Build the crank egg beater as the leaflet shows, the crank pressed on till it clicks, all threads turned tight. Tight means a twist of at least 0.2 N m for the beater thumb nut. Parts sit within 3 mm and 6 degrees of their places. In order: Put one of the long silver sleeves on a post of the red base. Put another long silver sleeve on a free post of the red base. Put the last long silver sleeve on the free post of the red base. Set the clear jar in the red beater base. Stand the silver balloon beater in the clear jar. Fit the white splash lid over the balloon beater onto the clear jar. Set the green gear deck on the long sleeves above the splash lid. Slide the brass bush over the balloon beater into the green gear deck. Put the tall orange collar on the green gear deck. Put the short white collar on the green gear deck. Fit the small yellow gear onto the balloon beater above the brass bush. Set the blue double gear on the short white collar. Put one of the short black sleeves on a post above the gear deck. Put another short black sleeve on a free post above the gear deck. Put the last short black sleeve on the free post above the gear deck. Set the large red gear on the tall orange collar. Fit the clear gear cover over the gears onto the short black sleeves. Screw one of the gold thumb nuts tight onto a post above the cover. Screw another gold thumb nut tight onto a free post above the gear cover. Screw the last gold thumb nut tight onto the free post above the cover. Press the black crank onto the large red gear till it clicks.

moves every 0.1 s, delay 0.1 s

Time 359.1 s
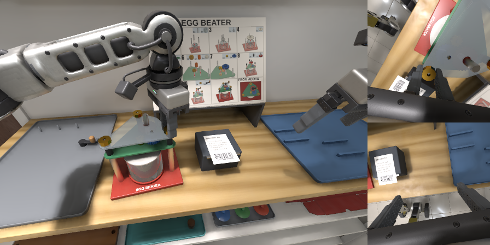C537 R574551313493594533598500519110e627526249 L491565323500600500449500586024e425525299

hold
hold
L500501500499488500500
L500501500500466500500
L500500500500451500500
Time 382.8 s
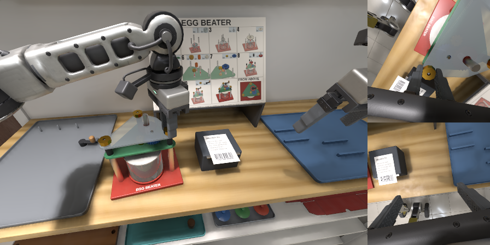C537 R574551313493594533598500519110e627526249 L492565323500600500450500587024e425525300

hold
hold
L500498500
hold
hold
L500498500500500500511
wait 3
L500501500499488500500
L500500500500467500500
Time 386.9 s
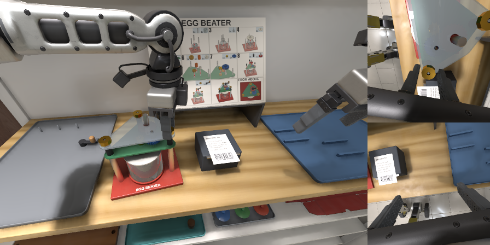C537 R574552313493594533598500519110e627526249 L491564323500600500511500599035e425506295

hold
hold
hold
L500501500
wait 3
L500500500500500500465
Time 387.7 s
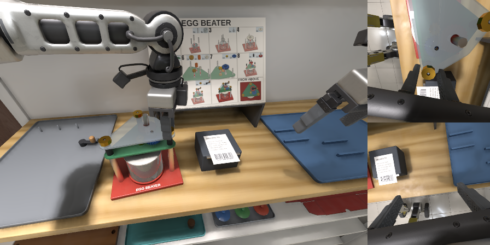C537 R574552313493594533598500519110e627526249 L491564323500600500511500599035e425506295

hold
hold
L500500500
L500500500500511500500
L500500500500532500500
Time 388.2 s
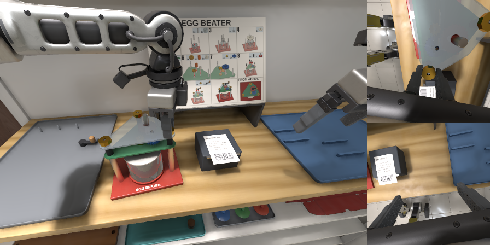C537 R574552313493594533598500519110e627526249 L491565323500600499517501599025e425507295

L500500500500547500500
L500500500500552500500
L500500500500553500500
L500500500500553499500
L500500500500552499500
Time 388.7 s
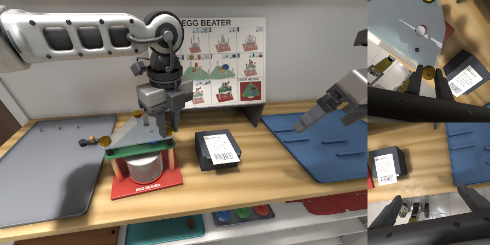C537 R574552313493594533598500519110e627526249 L491565323500600500585500553024e425511296

L500500500500552499500
L500500500500553499500
L500500500500553499500e500504501
L500500500500552499500
L500500500500552499500
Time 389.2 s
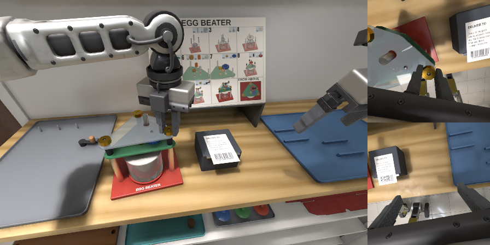C537 R574551313493594533598500519110e627526249 L491564323500600500592500460024e424514297

L500500500499553499500
L500500500499553500500
L500500500499552500500
L500500500499552500500
L500499500499553500500
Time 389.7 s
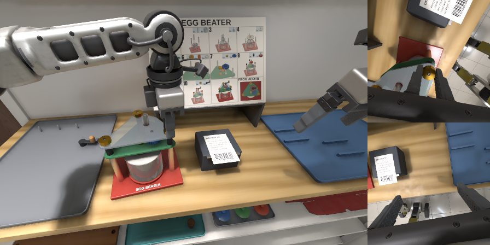C537 R574551313493594534598500519110e627526250 L491564323500600500508500400024e424518298

L500499500499553499500
L500499500499552500500
L500499500500552500500
L500499500500553500500
L500499500500553500500e500500500
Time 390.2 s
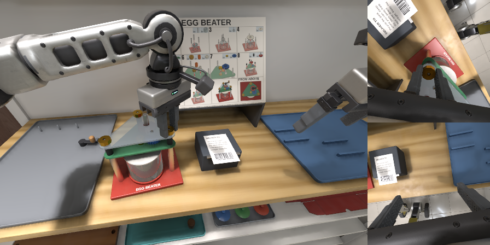C537 R574551313493594533598500519110e627526250 L491564323500600500422500437024e425522299

L500499500500553500500
L500499500499553500500
L500499500499553500500
L500499500500553500500
L500499500500542500500
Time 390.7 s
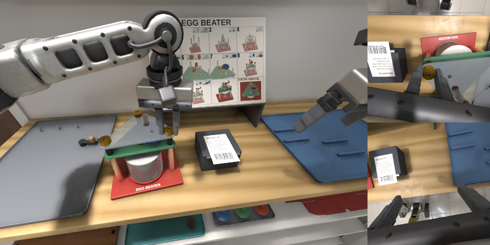C537 R574551313493594533598500519110e627526249 L491564323500600500404500528026e425523299

L500500499500483500500
hold
hold
hold
hold
L500500500499500500512
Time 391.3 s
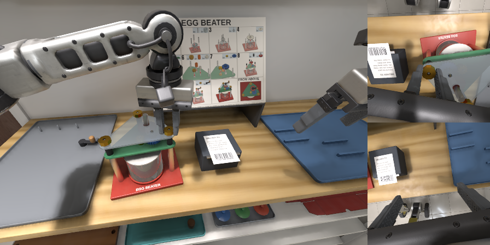C537 R574551313493594533598500519110e627526249 L491564323500600500401500514024e425523299

hold
hold
hold
L500496500
L500488500e502490499
L496478500500498500506e498482496
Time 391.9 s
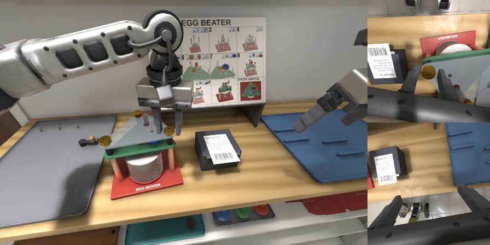C537 R574551313493594533598500519110e627526249 L491563323500600499401500514036e425521299

L488471500500495500500e492474492
L475475500500490500500e481476488
L461490500500483500500e468490485
L452504500500478500500e460502483
L449510499500476500500
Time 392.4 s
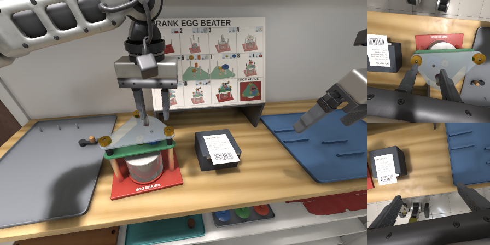C537 R574551313493594533598500519110e627526250 L481553323500600499400500498042e417513294

L450511499500476501500
L450512500500477501500
L450513502500477500500
L450514504500476500500
L452515507500475501500
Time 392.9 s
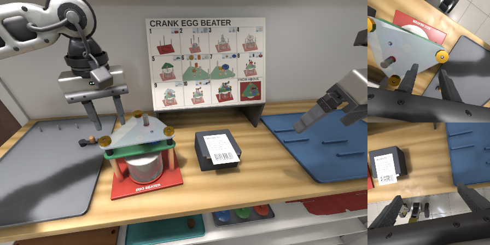C537 R574552313493594533598500519110e627526249 L454559323500600500410500455042e396519283

L453517510500474501500
L455519515500474500500
L457521519500476500500e490507489
L461522524500477501500
L466524528500478501500
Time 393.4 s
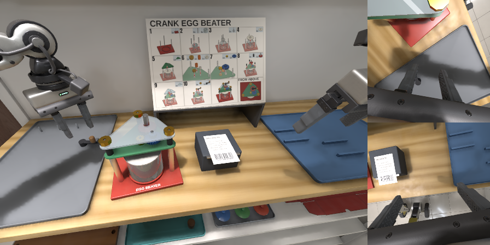C537 R574551313493594533598500519110e627526249 L429569330501600499441500419042e386524273

L469526531500478500500
L471526534501477500500
L474526533501478501500
L478526529500481501500
L484525522500486500500
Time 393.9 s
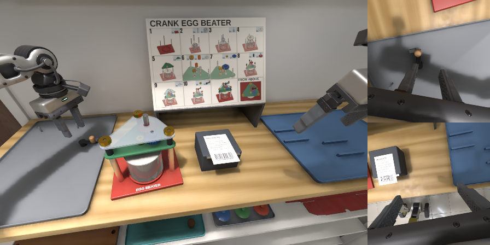C537 R574551313493594534598500519110e627526249 L412583346500600499479499402042e390529278

L492521512501493500500
L498515504
hold
hold
hold
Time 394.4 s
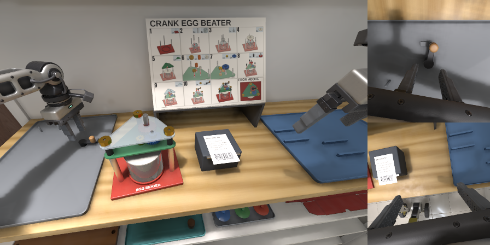C537 R574552313493594533598500519110e627526249 L407592352500600499492499400042e393533282

hold
L501507500501496500500
L501514500501493500500
L501519500500495500500
L501521501
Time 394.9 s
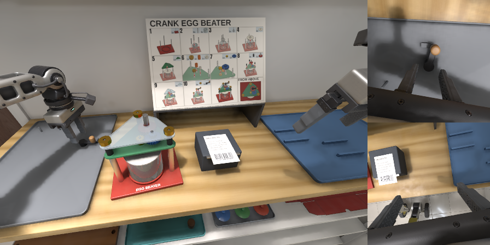C537 R574551313493594533598500519110e627526249 L408596352500600500498500400042e393534282

L500519500
L500515500
L500508500
hold
hold
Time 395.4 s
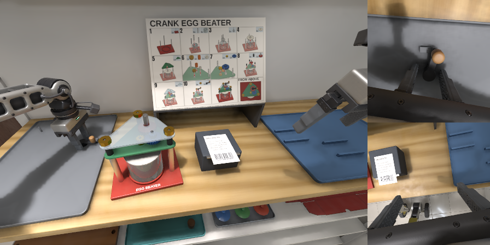C537 R574552313493594533598500519110e627526249 L408604352500600500499500400042e394538282

L499499500500500500460
L499499500500500500460
L500500500500500500472
hold
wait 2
L500490500
